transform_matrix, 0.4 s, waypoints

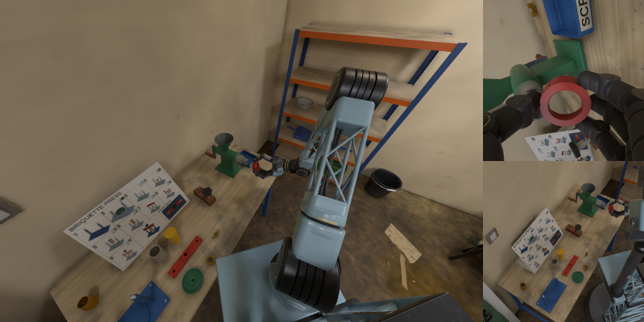R 650 -86 943, 59 69 -42, -53 -6 -84, 54, tips 0 -37 176, 30 25 177, 0 40 178, -30 26 177. Camera 18 183 1694, 67 -17 -72, -25 -97 0
matrix: 0.609 -0.534 0.587 0.650 -0.718 -0.056 0.694 -0.086 -0.337 -0.844 -0.417 0.943; gripper: 0.054; thumb: 0.000 -0.037 0.176; index: 0.030 0.025 0.177; middle: 0.000 0.040 0.178; ring: -0.030 0.026 0.177

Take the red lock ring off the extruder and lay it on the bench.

matrix: 0.561 -0.754 0.342 0.657 -0.778 -0.340 0.529 -0.124 -0.282 -0.563 -0.777 0.920; gripper: 0.039; thumb: 0.000 -0.013 0.168; index: 0.030 0.017 0.175; middle: 0.000 0.021 0.174; ring: -0.030 0.017 0.174
